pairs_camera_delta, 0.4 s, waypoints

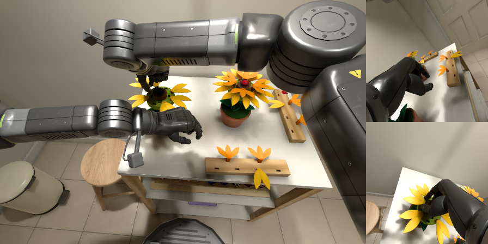R -106 -116 540, -13 55 82, 41 -73 55, 2, tips 15 34 124, 16 59 126, 7 44 72, -10 40 64, -21 40 58. L 28 48 498, 41 46 78, -87 46 19, 7, tips 15 -31 125, 15 -62 125, 6 -44 74, -10 -41 66, -22 -39 59. Base. Head 5 49. Camera 1358, 0 -61 -79

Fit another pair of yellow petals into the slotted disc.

R: position x=+2 y=-1 z=+0 grip=-2 thumb thumb_x=+0 thumb_y=+2 thumb_z=+0 index index_x=+0 index_y=-1 index_z=-1 middle middle_x=+0 middle_y=+0 middle_z=+0 ring ring_x=+0 ring_y=+0 ring_z=+0 little little_x=+0 little_y=+0 little_z=+0 | L: position x=+0 y=+0 z=+0 rotation rx=+0.0 ry=-0.1 rz=+0.1 thumb thumb_x=+0 thumb_y=+0 thumb_z=+0 index index_x=-1 index_y=+0 index_z=+0 middle middle_x=+0 middle_y=+0 middle_z=-1 ring ring_x=+0 ring_y=+0 ring_z=+0 little little_x=+0 little_y=+0 little_z=+0 | base forward=+0 left=+0 turn_left=+0.0
